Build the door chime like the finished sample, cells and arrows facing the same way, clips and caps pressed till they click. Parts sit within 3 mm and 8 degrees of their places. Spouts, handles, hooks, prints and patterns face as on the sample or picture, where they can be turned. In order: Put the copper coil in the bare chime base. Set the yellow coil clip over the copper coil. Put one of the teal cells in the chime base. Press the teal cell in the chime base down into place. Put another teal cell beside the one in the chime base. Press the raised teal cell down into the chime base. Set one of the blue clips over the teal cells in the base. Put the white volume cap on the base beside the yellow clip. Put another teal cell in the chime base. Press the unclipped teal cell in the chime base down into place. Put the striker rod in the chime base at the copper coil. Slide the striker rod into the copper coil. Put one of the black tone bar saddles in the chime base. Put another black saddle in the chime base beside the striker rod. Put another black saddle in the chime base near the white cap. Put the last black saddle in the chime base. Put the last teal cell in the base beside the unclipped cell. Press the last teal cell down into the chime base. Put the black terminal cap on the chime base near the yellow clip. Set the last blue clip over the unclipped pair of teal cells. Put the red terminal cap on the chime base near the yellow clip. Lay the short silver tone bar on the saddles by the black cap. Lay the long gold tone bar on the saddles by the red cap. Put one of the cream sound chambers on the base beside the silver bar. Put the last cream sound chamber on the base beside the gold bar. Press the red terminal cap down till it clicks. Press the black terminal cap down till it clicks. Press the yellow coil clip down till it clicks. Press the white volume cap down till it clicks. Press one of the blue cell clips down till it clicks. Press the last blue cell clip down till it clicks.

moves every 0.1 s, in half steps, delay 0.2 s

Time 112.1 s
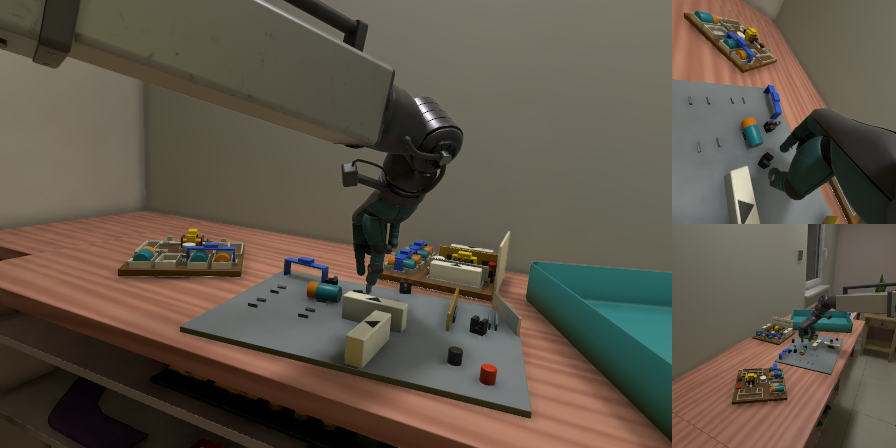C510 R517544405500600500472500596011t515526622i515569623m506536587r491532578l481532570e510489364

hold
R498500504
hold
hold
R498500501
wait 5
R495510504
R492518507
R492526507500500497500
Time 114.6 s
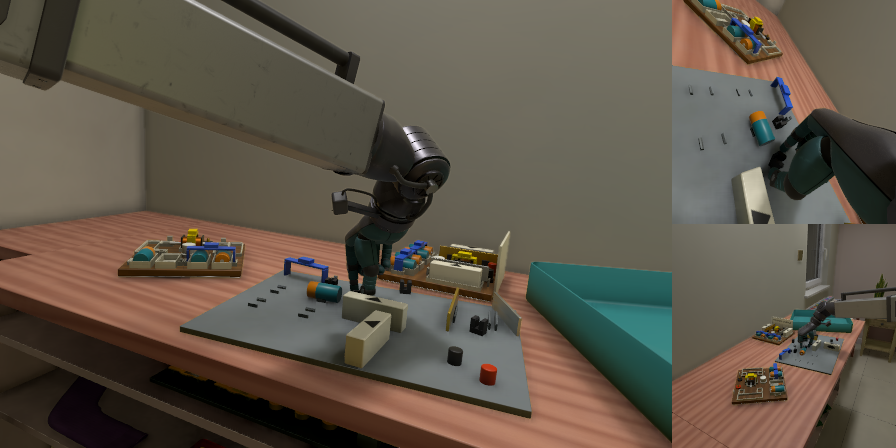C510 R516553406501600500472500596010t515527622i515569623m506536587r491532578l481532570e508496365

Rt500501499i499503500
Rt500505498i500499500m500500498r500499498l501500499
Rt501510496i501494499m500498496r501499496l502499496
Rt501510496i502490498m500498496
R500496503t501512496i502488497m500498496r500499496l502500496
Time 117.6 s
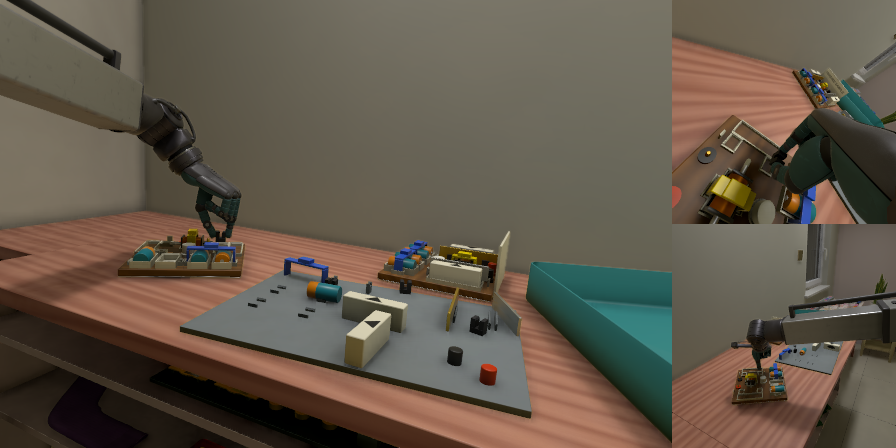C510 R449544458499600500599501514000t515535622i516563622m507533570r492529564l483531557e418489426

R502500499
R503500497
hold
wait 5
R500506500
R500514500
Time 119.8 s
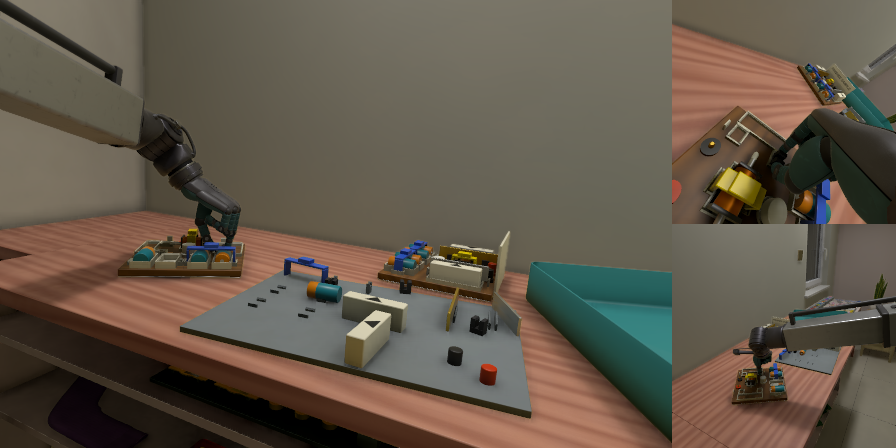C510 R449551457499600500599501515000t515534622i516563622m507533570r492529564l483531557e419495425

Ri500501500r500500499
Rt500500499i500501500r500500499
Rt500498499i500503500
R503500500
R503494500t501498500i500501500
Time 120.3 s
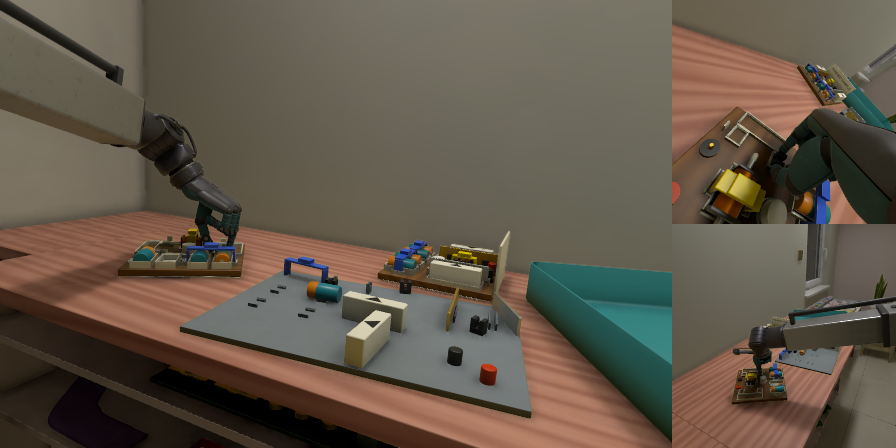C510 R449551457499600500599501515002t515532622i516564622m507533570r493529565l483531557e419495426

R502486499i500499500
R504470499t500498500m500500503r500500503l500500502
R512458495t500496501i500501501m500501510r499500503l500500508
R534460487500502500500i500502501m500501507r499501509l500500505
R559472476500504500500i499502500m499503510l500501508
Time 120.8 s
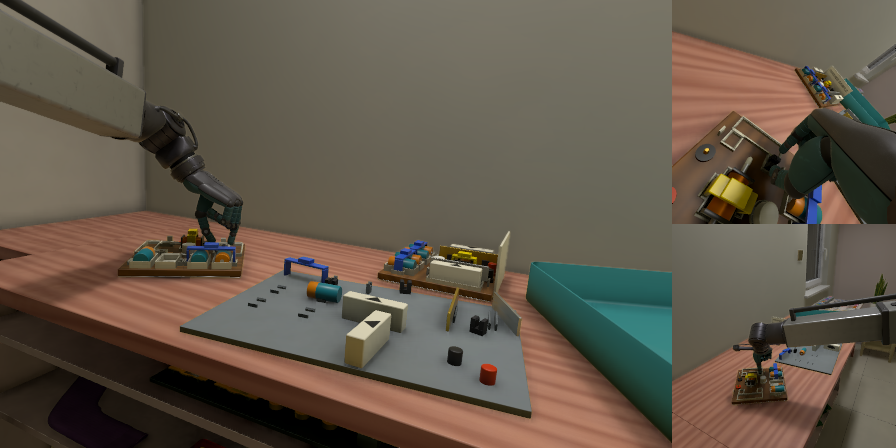C510 R450547457499600500599501515005t515529621i516566622m507533572r493529566l483531558e419492425

R584488465500506500500t500499500m499502507r499502506l500501505
R602496460500508500500i500501500m499502507r500501503l500501506
R608500457499508498500i500501500m500501503r500501503
R611500455499508498500m500501503
R609500455499508498500l500501502
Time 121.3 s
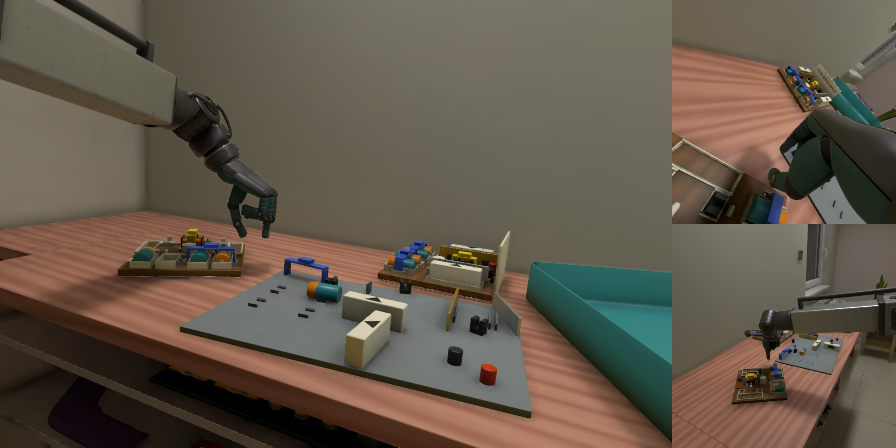C510 R470541449498600501599502510011t515526622i515568623m506535585r491531577l482532568e434486420

R611500455500508500500
R611500455499508498500
R609500455500508497500
R609500455500508497500
R607500456499508498500
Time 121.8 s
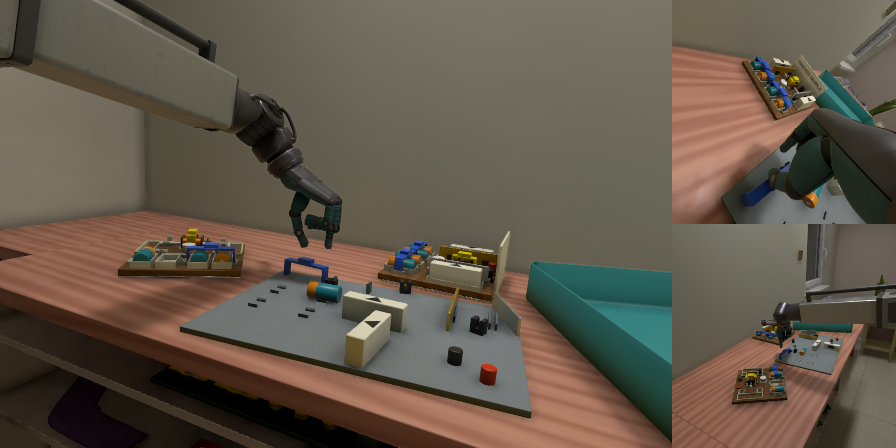C510 R500542437499600500600501503012t515526622i515569623m506536587r491531578l482532570e460486411

R608500457499508498500
R600500460500508497500
R582506467500508497500
R562514474
R534518487500502500500
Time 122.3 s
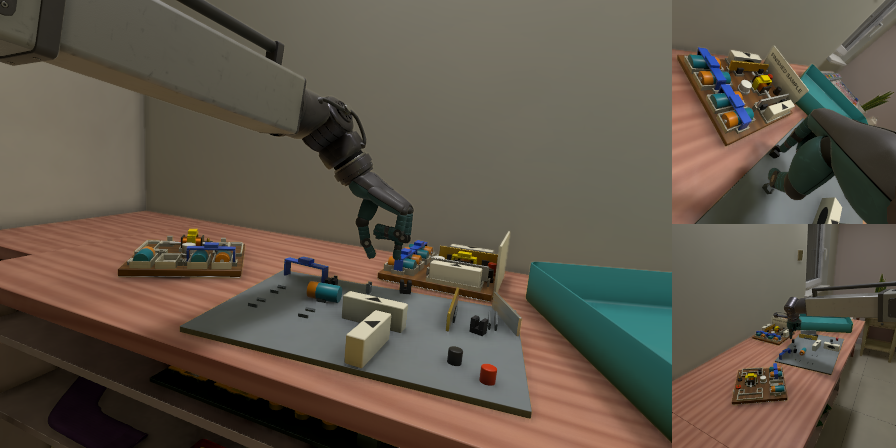C510 R529542425500600500600500495012t515526622i515569623m506536587r491531578l482532570e484487403

R513518497
hold
R500504500
hold
hold
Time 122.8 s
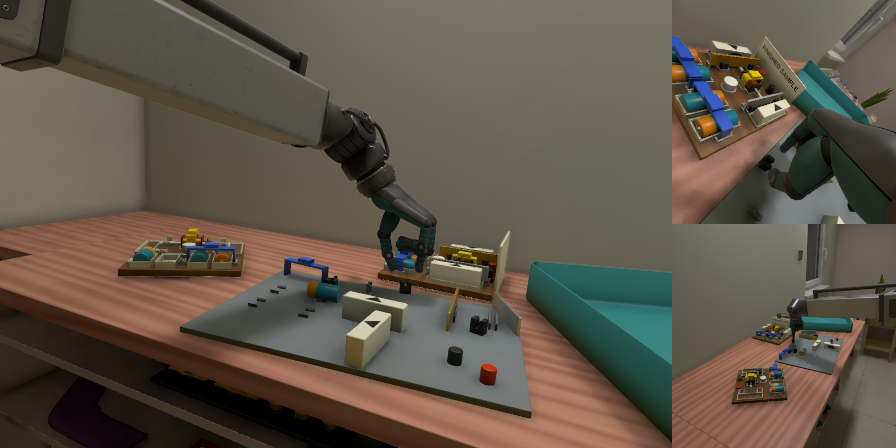C510 R535545422500600500600500494012t515526622i515569623m506536587r491531578l482532570e493490401

hold
R498500501
R497500503
hold
hold
R498500501
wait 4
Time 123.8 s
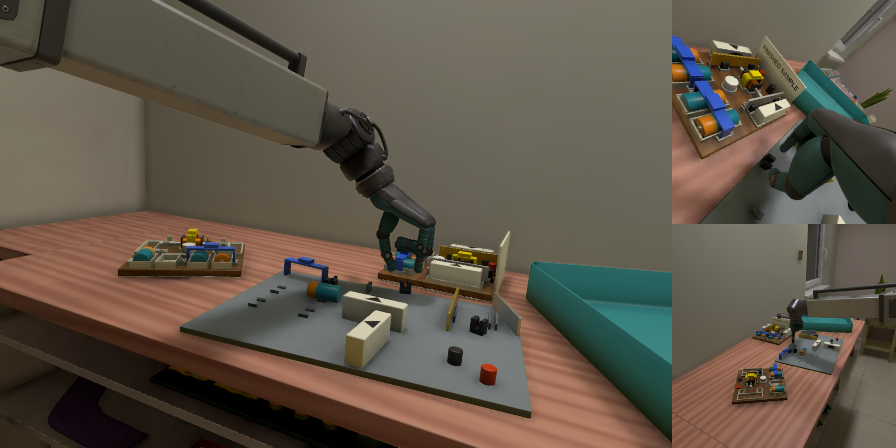C510 R535546423500600500600500494012t515526622i515569623m506536587r491531578l482532570e492490401

hold
R503506503500504500500
R504514505499506498500
R504522505499504498500
R504524505500504500500
R503520503
R501516502
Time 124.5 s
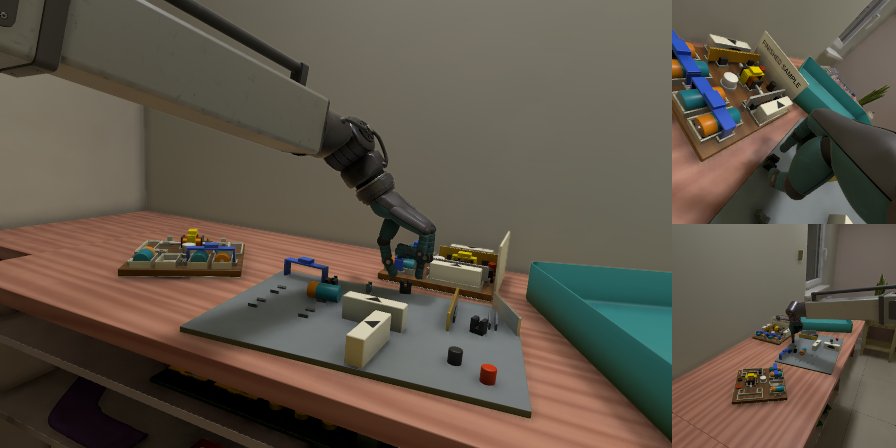C510 R536549423500600500600500491012t515526622i515569623m506536587r491531578l482532570e493493403

R500514500
R498510501
R498506501
hold
hold
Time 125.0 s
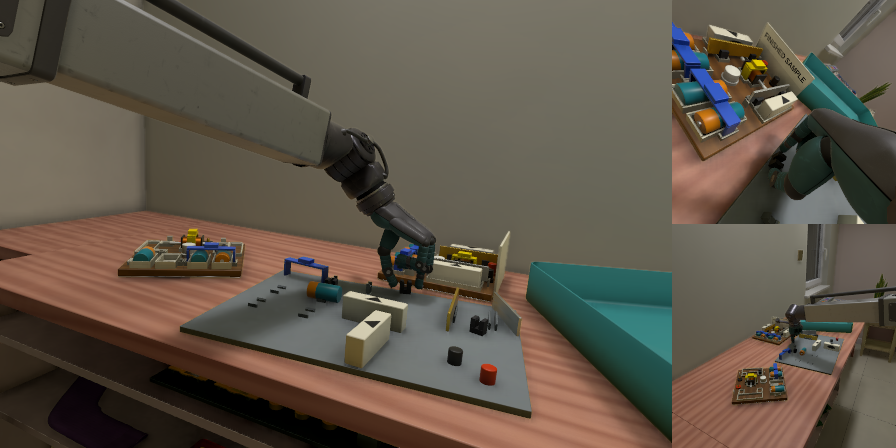C510 R536553423500600500599500490012t515526622i515569623m506536587r491531578l482532570e493497403

hold
Rt500504500i500495500
Rt500507500i501493499
Rt500510500
Rt500505500
Rt500500499i499503500
Rt500504498i500498500m500500498r500500498l500500499
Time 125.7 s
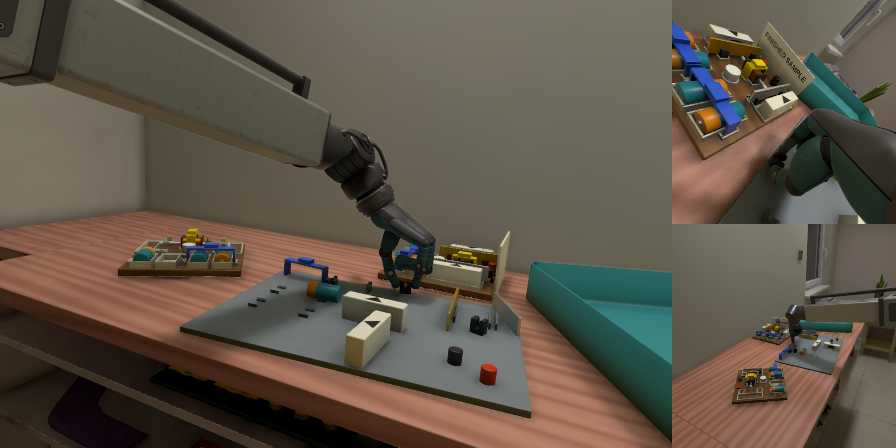C510 R536553423500600500599500490003t515532622i516563622m506536587r491531578l482532570e493497403

Rt501508497i501492499m500498496r500499496l501499496
Rt501511496i501490498m500498496r500499496
R500496500m500498496r500499496l502499496
R500488500t501512496i502489497m500498496r500499496l501500496
R495476504m500499496r500499496l501500496
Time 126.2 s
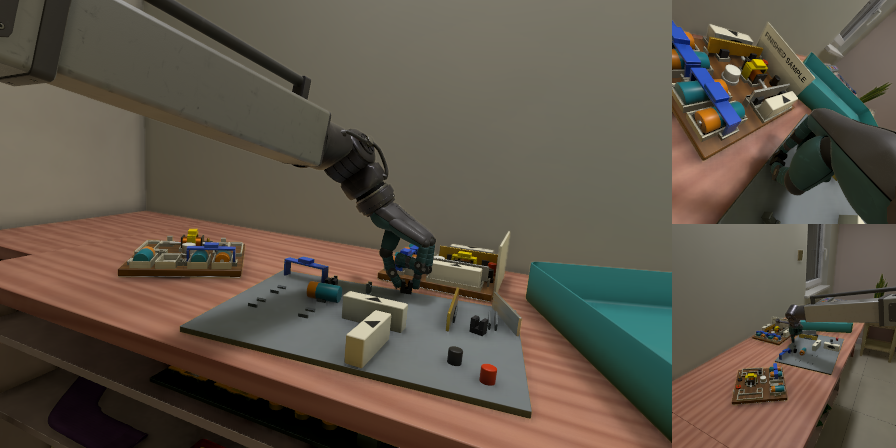C510 R536553423500600500599500490000t515534621i516563622m506535584r492531575l483532567e493497403

R490462506m501499496r500499496l501499496
R472460516500498500500m501499496r500499496l501500496
R446472533500494500500m500499496r500499496l500500497
R421486546500494500500m500499496r500499496l500500497
R403496556500492500500m500499496r500500496
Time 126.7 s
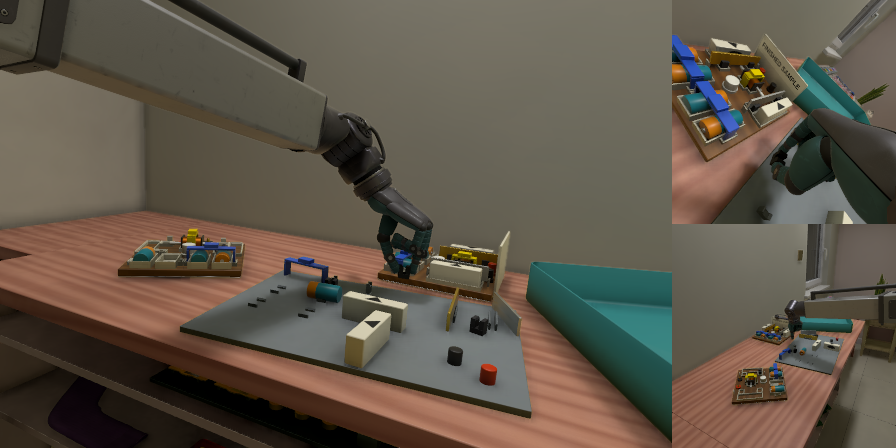C510 R533546425500600500600500490000t515535621i516563622m507533578r492529570l484531560e491491404

R395500561500492500500
R393500563500492500500t502511497m500500497r500500497
R391500564498490501500
R393500563500490503500
R393500563501492502500
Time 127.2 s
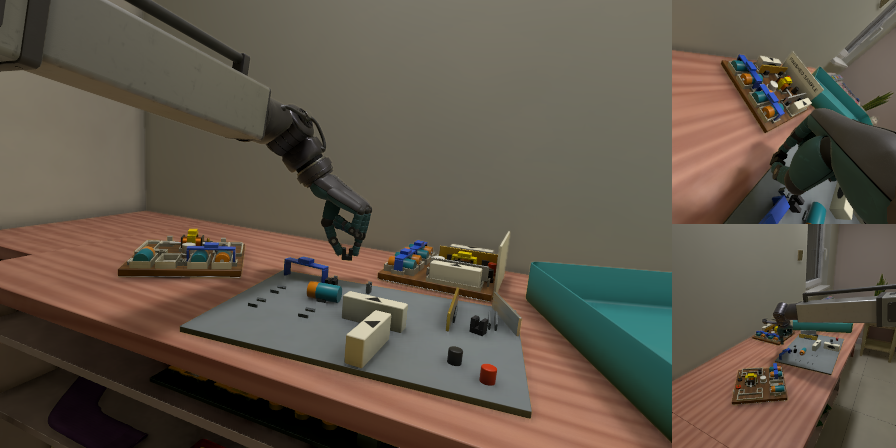C510 R508544439500600500600500497000t515535621i516563622m507532572r492528566l483531557e468489415

R393500563501492502500
R393502563500492503500
R395500561500492503500
R394500564500490500500
R394500564500490500500
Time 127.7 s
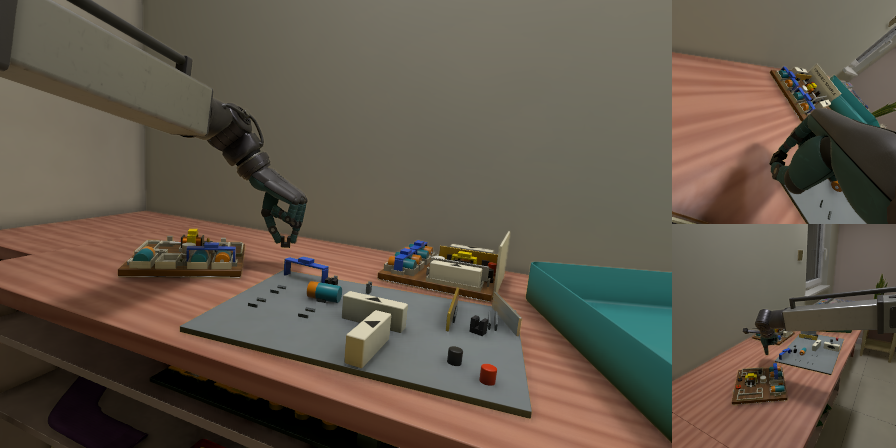C510 R478544456499600500600501505000t515535622i516563622m507532571r492528565l483531556e443489428

R402500558501492502500
R412500551501494502500
R436500536500494503500
R463500521
R485498510
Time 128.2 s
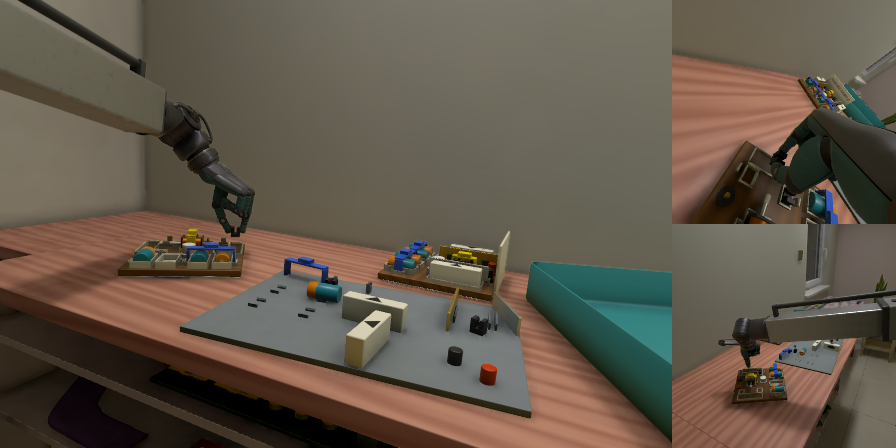C510 R451544472500600500599500513000t515535622i516563622m507532571r492528565l483531556e420489440

hold
hold
hold
hold
hold
R504500499
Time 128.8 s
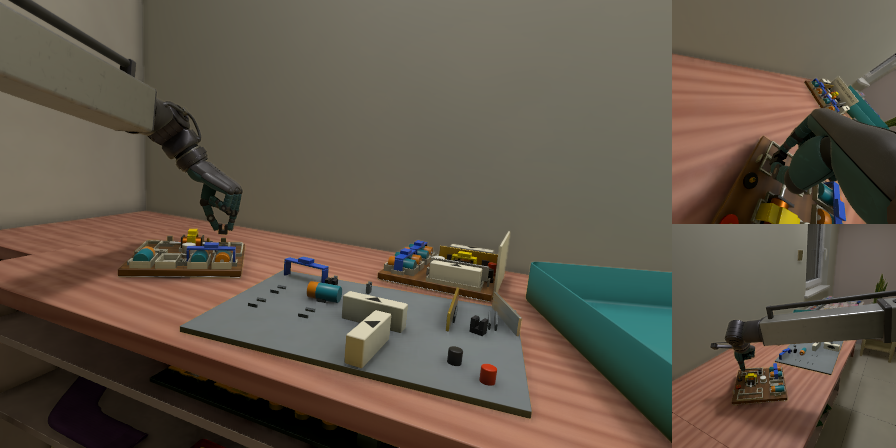C510 R445544475499600500599502515000t515535622i516563622m507532571r492528565l483531556e416489443

hold
hold
hold
Rt502512496i501489498m500500499r500501498
hold
hold
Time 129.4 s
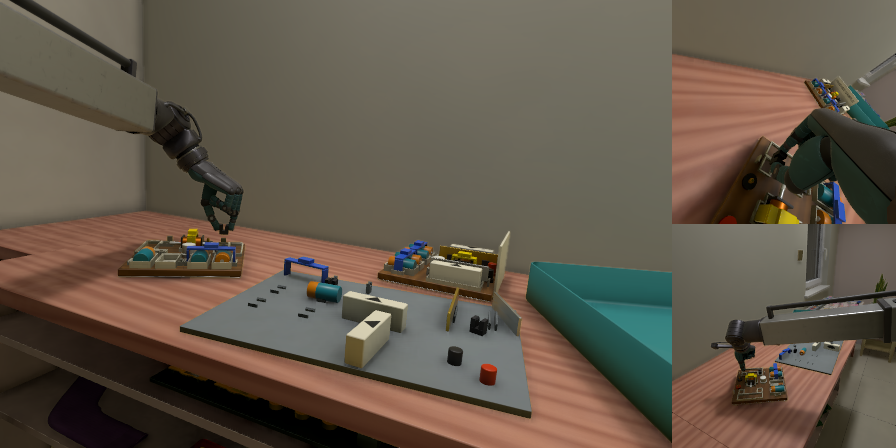C510 R446544475498600500599502515000t515535622i516563622m507532571r492528565l483531556e417489443

hold
R500508500
R499516498502498499500
R499522498
R499524498
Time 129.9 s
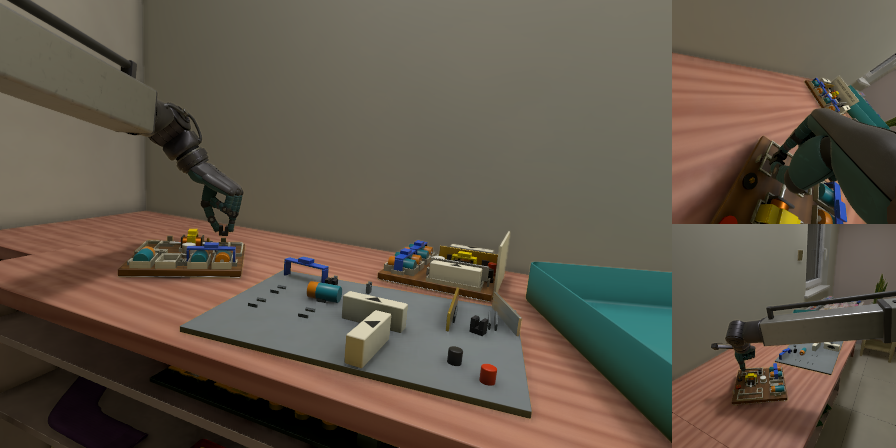C510 R446545475498600500599502515000t516535622i516563622m507532570r492529564l483531556e417490443

R500520500
R501516502
R501512502
R500508500
R500504500
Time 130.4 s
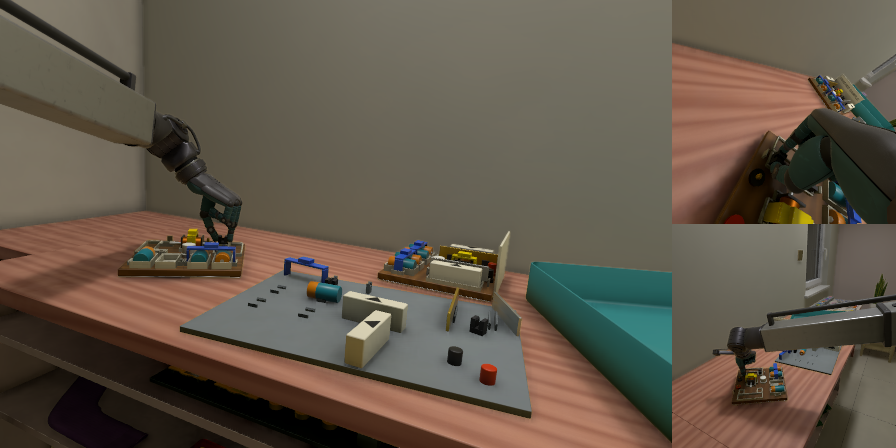C510 R445551474499600500599501516000t516535622i516563622m507532570r492529564l483531556e416495442

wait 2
Rt501506498i501495499r500500499
R503502500t500501500i501500500r500500501
Rt500499500i500501500r499500500
R503502500r500500499
Rt500499500i499501500r500500499
R503500500i499502500
R503500500t500495500i499506501m500500501r500500501
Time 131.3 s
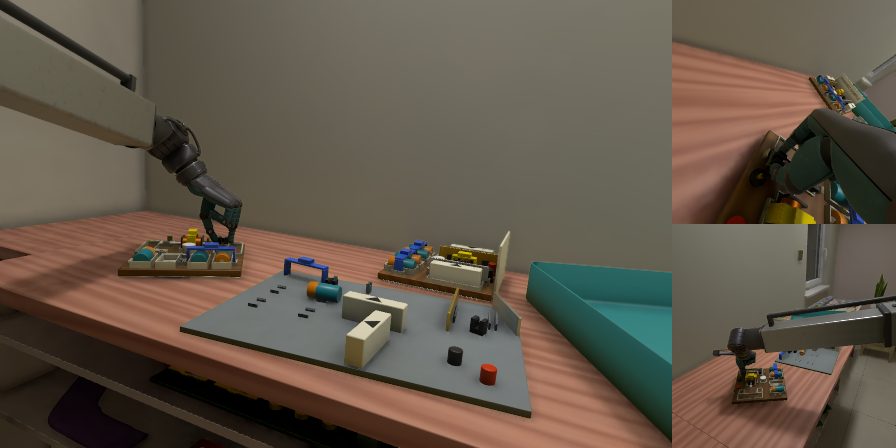C510 R446551474499600500599501516000t516533622i516564623m507532570r492529565l483531557e416495442

R503500500t500492499i500506500m500500506r500500504l500499505
R503494500i500503500m499502511r500499506l499500508
R503484500t500497500m499501508r499502508l499500506
R505468496r499502506l499502508
R511456491500502500500t500501500m500501503r499502505l500502506
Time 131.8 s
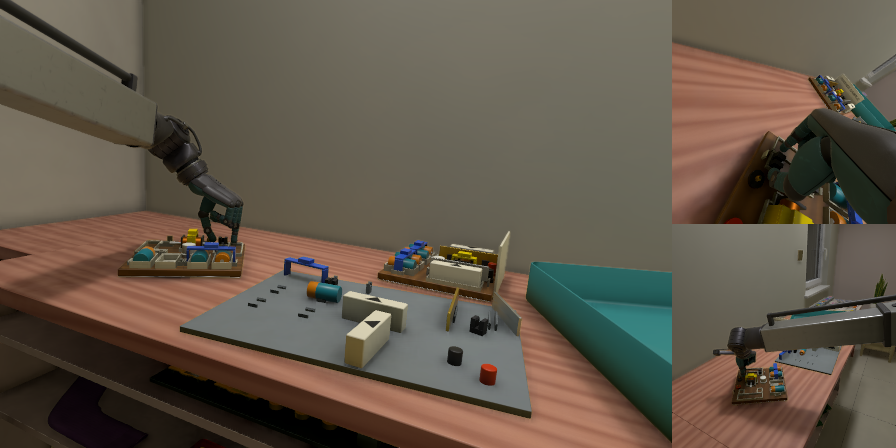C510 R446550474499600500599501516011t516525622i515569623m507533579r492528570l482530562e417495442

R533460474500508500500m500501503l500501502
R554474456500514500500m500501503r500501502l500501502
R576486438500518500500m500501503l500501502
R589496426500520500500m500501503
R595500424499522498500m500501502
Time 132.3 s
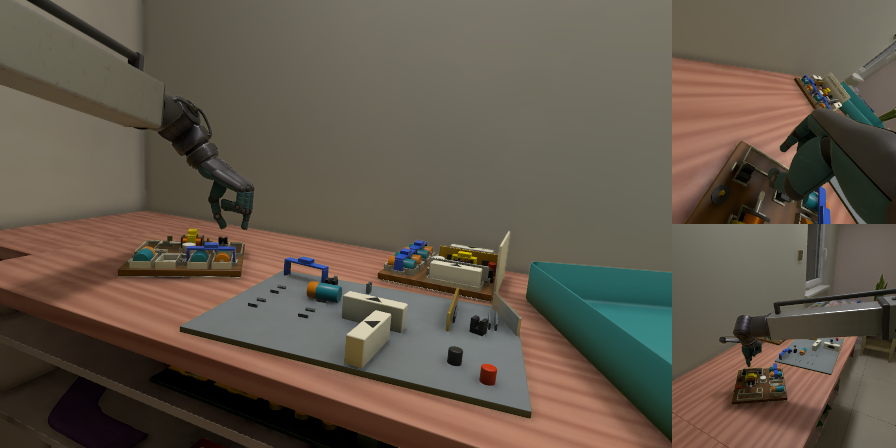C510 R455542467499600501600501508011t516526622i515569623m506534583r491531577l482532568e422487438

R597500422499524498500m500502502l500500501
R594500422499524498500
R594500422499524498500m500501501
R595500424500522500500
R595500424500522500500
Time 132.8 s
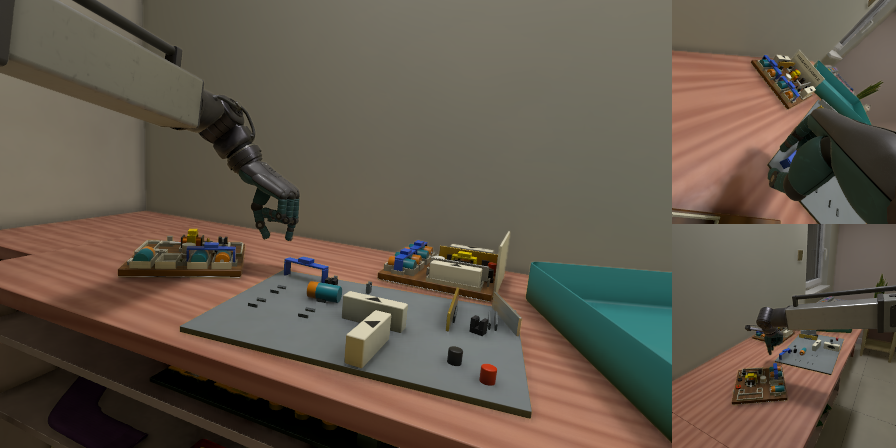C510 R478541448499600501599501489012t516526622i515569623m506536587r492531578l482532570e443486424

R594500422499524498500
R594498422499524498500
R595498424499524498500
R595500424499522498500
R595500424499522498500
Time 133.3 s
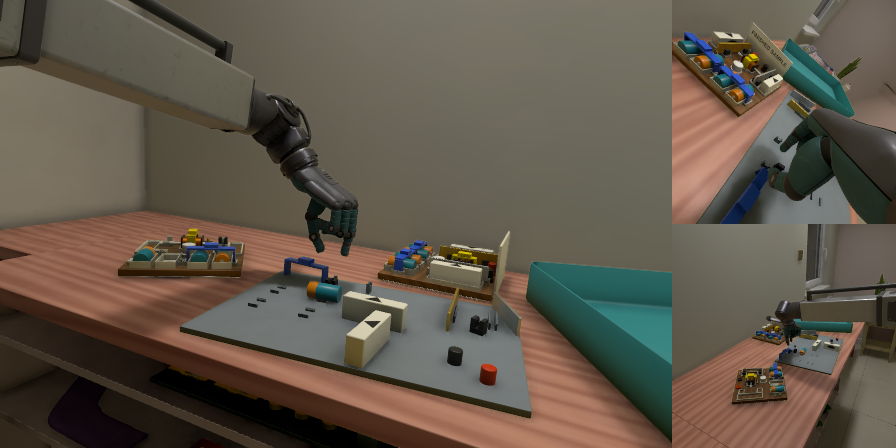C510 R504541427499600501595501468012t516526622i515569623m506536587r492531578l481532570e466486410

R594500422499524498500
R594500422499524498500
R592500423499522498500
R592498426499522498500
R589500429499522498500
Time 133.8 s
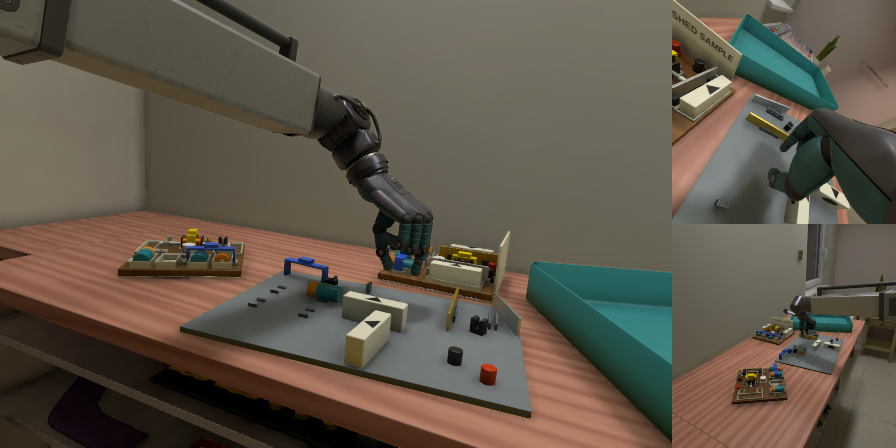C510 R533541404500600501584500446012t516526622i515569623m506536587r492531578l481532570e490486397

R573506440500518500500
R554514456500514500500
R530518474499508498500
R512518490
R502510499
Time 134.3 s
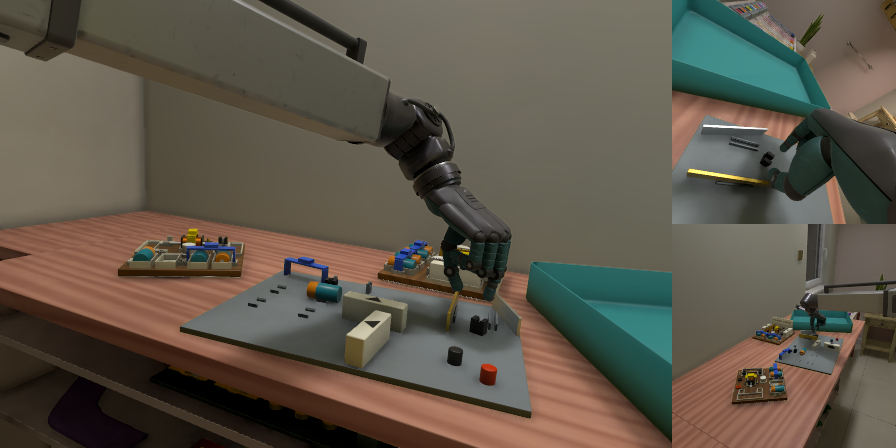C510 R553543388500600501574501433012t516526622i515569623m506536587r492532578l481532570e511488387

hold
hold
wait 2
R497500503
R495500504
hold
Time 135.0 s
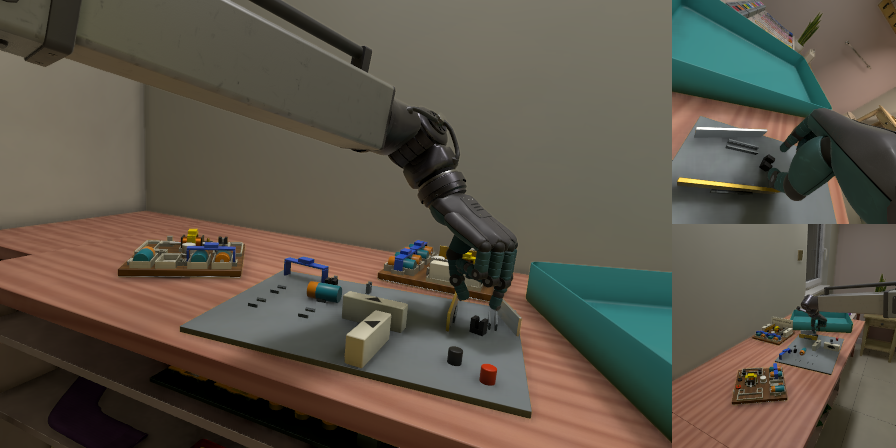C510 R554545387500600500574500433012t516526622i515569623m506536587r492531578l481532570e513490386

hold
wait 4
R503506500
R507516499
R507524499498498501500
R506526500
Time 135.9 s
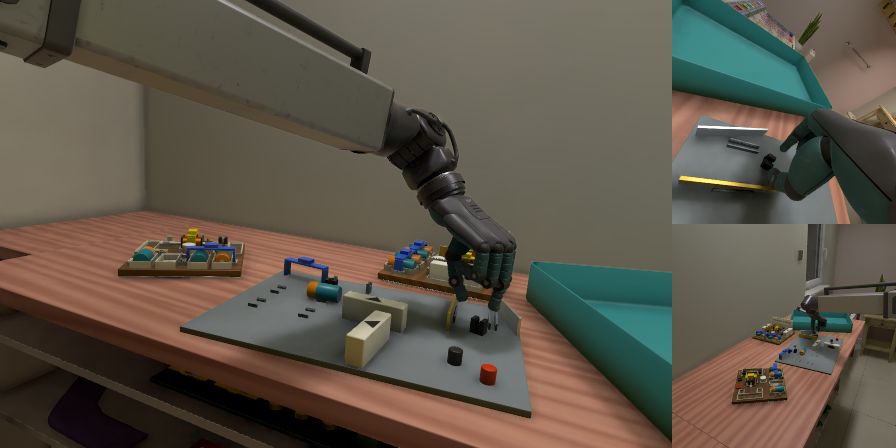C510 R553546387500600500574500433012t516526622i515569623m506536587r492531578l481532570e513491386

R503522500
R500516500
R498512501
R498510501
hold
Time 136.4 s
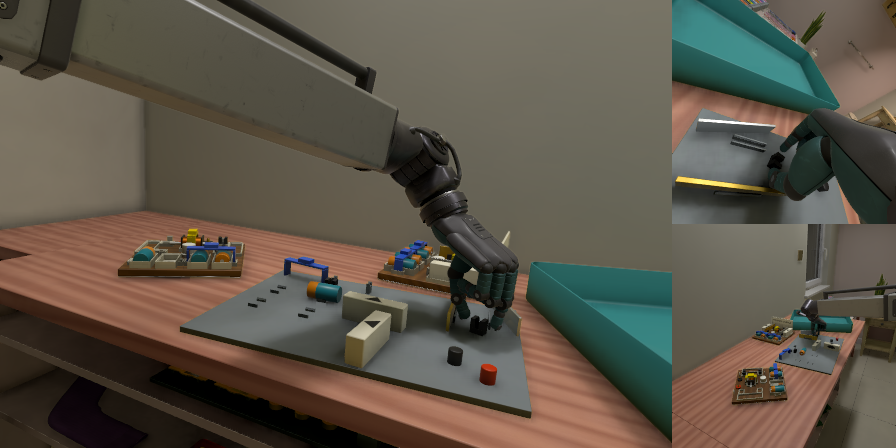C510 R555552387500600500575500434012t516526622i515569623m506536587r492531578l481532570e514496386

hold
Rt499500500
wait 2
Rt500503500i500499500
Rt500506501i500495500
Rt500509500i501492499
Rt500509500i501490499
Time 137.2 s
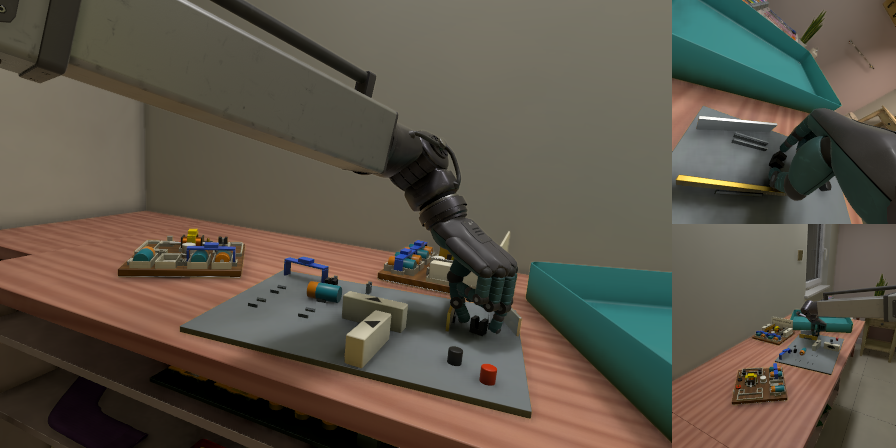C510 R555553387500600500575500434010t515527622i515569623m506536587r492531578l481532570e514497386

Rt500505500
Rt501502498i500501500m500500499
Rt501507496i500497499m500499497r500499497l501500498
Rt501512495i501492498m500498496r500499496l502499496
R498496501t501509497m500498496r500499496
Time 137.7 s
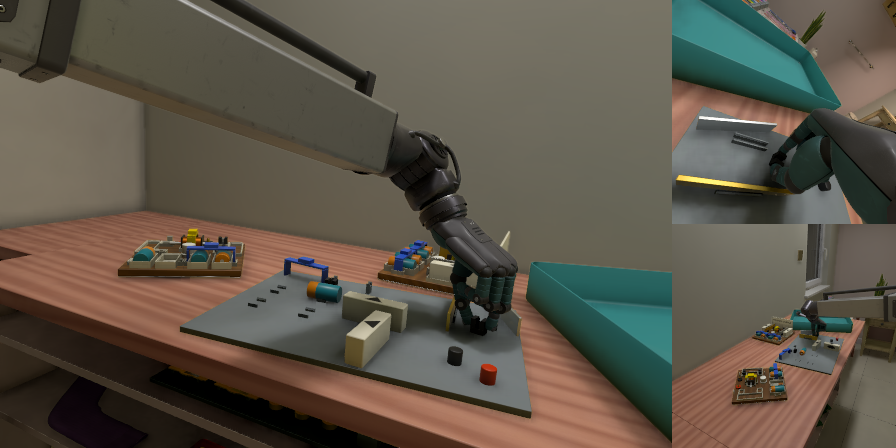C510 R555553387500600500575500434002t515533622i516564622m506536586r492531578l482532570e514497386

R498490501i502490498m500498496r500499496l502499496
R498476501m500498496r500499496l501500496
R497456503m500499496r500499496l501499496
R482444510500496500500m500499496r500499496l501500496
R460444521500492500500t501509497m500499496r500499496l501500496
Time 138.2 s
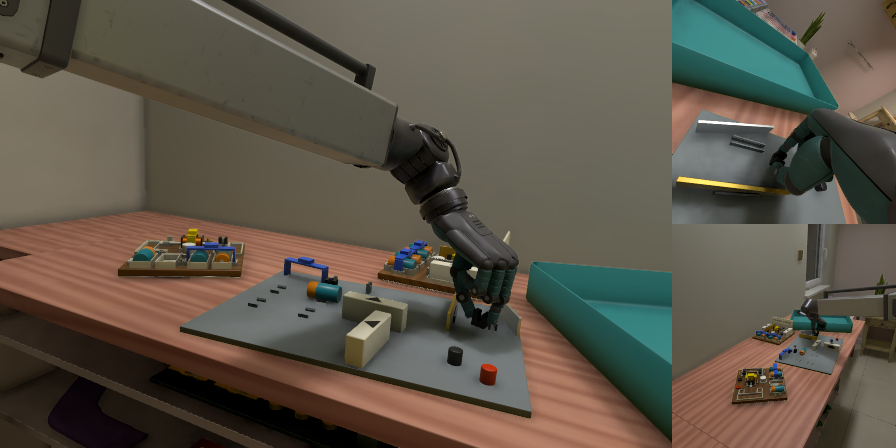C510 R555549387500600500575500434000t515535621i516564622m506533580r492530572l483531563e514495386

R434458533500488500500m500499496r500499496
R410478545500484500500m500499496r500499496l500500497
R395492556500480500500m500499496r500500496
R391498557500480500500
R389500555501480502500m500500497r500500497
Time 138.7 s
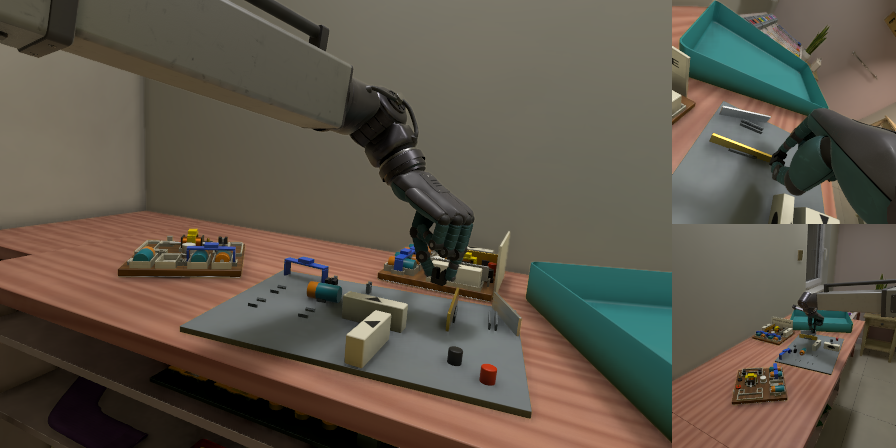C510 R541539393500600500580500440000t515535621i516564622m507532574r492528567l484531558e500484389

R391502557501478502500
R391502557501478502500
R389500558500478503500
R388500557498480501500
R391500557500480500500
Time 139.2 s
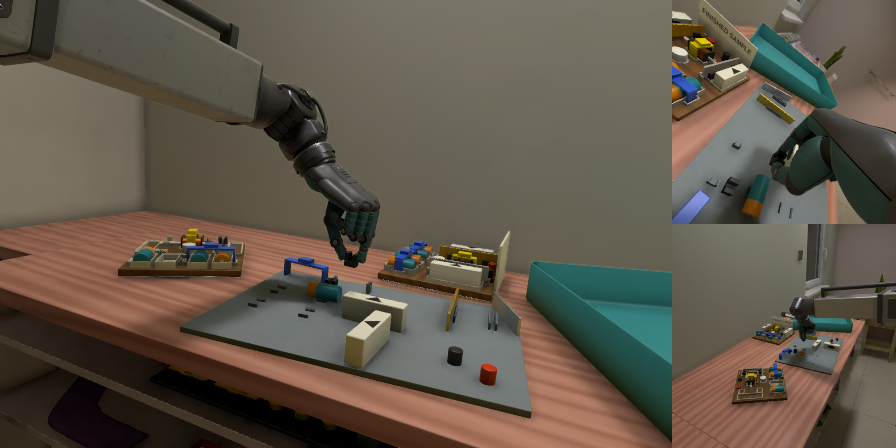C510 R508539410500600500591500459000t515535621i516563622m507532570r492528564l483531556e471484396

R389500558501478502500
R391500557500478503500
R389500555500480503500
R391500557501480502500
R389500558501478502500
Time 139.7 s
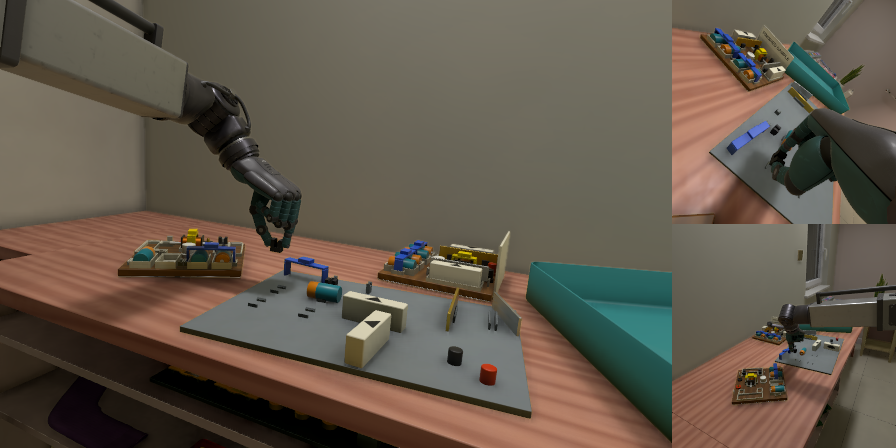C510 R481539423500600500597500476000t515535621i516563622m507532570r492528564l483531556e444484404

R389500558501478502500
R391500557500478503500
R391500557500480503500
R392502555501480502500
R394502554501480502500t502508498i501490498
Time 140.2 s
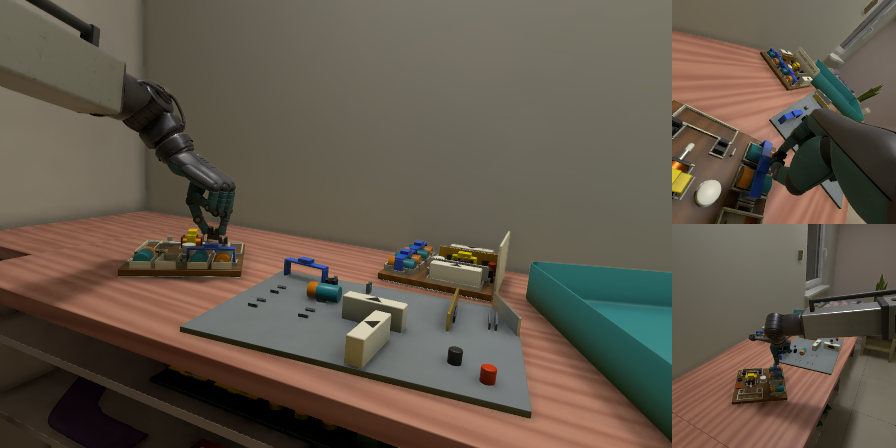C510 R448539440499600499600501498000t515535621i516563622m507532570r492528564l483531556e418484412

R407510548501482502500
R428524538501484502500
R454532523498490501500t501512497i501488497
R481526511498496501500
R495518504
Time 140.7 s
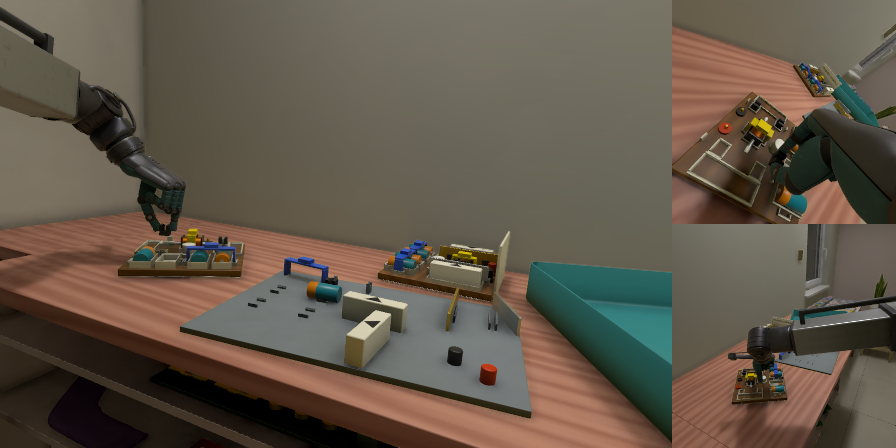C510 R423542452500600500599500514000t516533622i516562622m507532570r492528564l483531556e397486419

R501508502501500502500
hold
hold
hold
hold
R504500499
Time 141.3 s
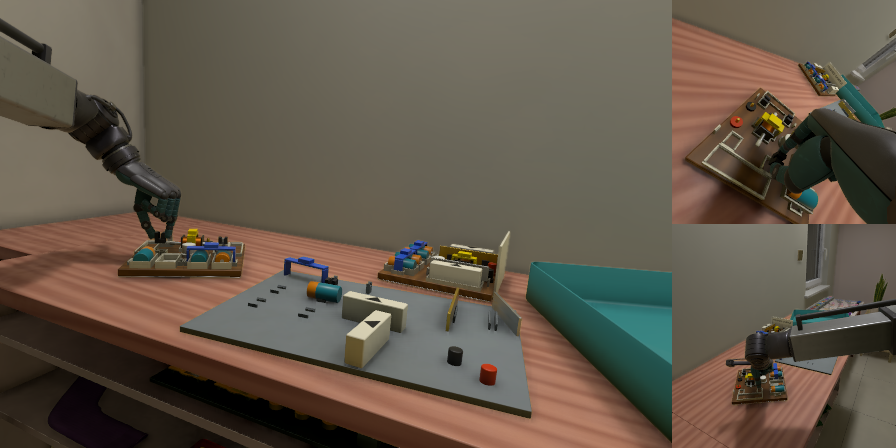C510 R421545453499600500599501515000t516534622i516562622m507532570r492528564l483531556e395489421

hold
hold
hold
Rt500513495
hold
hold
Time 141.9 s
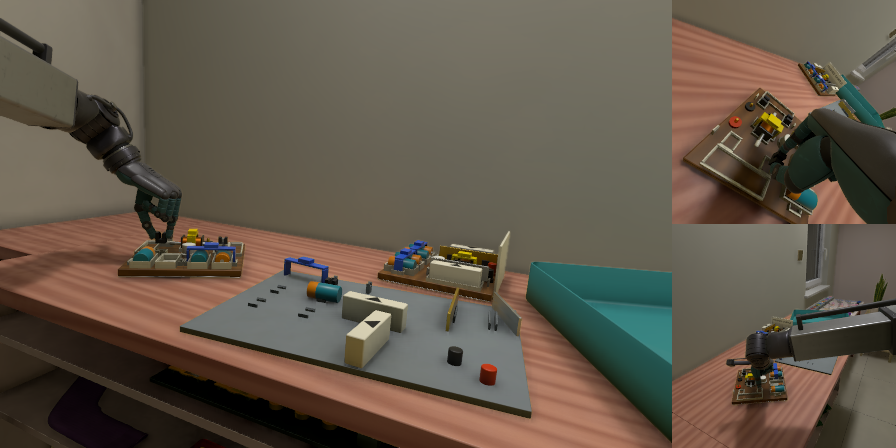C510 R422545452499600500599501515000t516534622i516562622m507532570r492528564l483531556e395489420

R500506500
R498512501500498500500
R498516501
R500518500498498501500
R500518500
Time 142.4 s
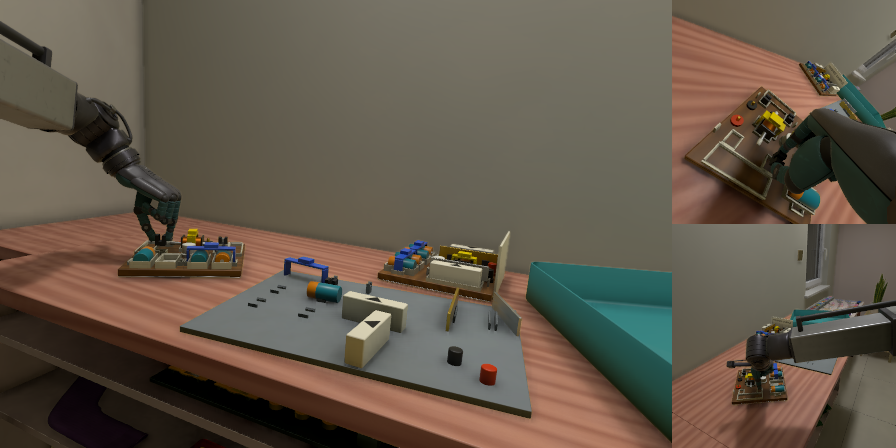C510 R421547452499600500599501516000t515534622i516563622m507532570r492528564l483531556e395491420

R501516502
R501512502
R503510500
hold
hold
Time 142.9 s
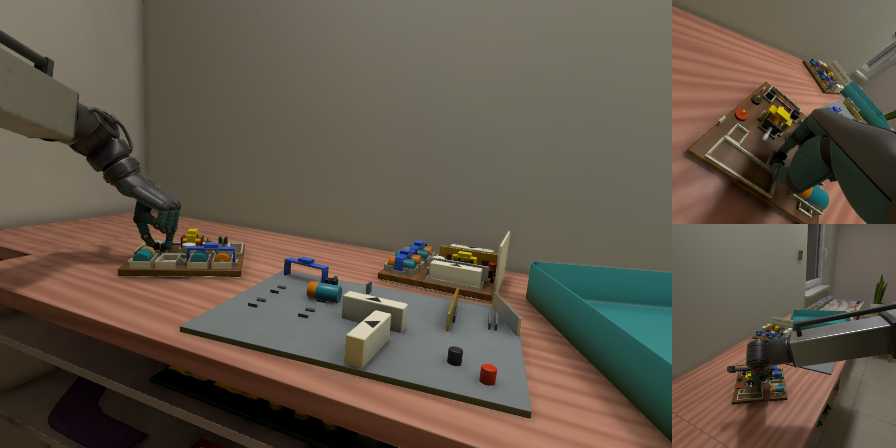C510 R421551452498600499599502516000t515534622i516562622m507532570r492528564l483531556e395494421

hold
Rt501507498i501494499r500500499
Rt500501500i500501500r500500501
R503502500t500499500r499500500
Ri500501500r500500499
Rt500499500i500501500r500500499
Rt500499500
Rt500495500i499505501m500500501r500500501l500500501
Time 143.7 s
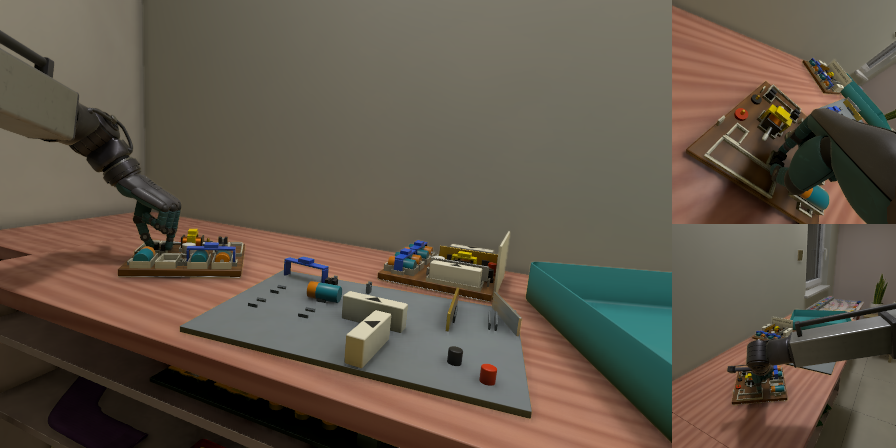C510 R421551452498600499599502516001t515532622i516564622m507532570r492528565l483531556e395494421

R503500503t500492499i499506500m500500506r500501506l500500502
R503494503t500492499i500504500m500502511l500500508
R503482500t500497500i500501500m500502507r499502509l500500510
R506462498t500500501m500501504r499502507l499501509
R513448494500502500500t500502500m500501503r499501503l500501503
R538452483500508500500r500501502l500501503
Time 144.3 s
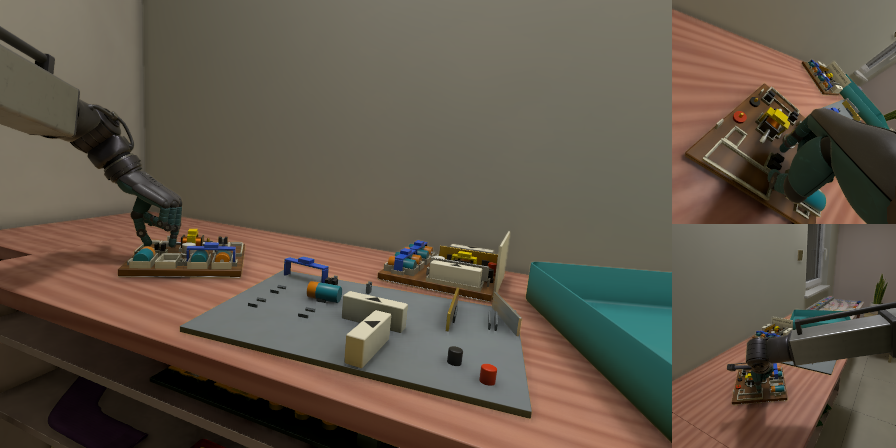C510 R422548452498600499599502516012t515524622i515569623m507534580r492530574l483530565e395493421

R569464473500512500500t500501500m500501503r500501502
R595480461499516498500m500501503
R611492455500520497500m500501503l500501502
R619500451502520499500m499501503l500501502
R619502451500520500500m499501502
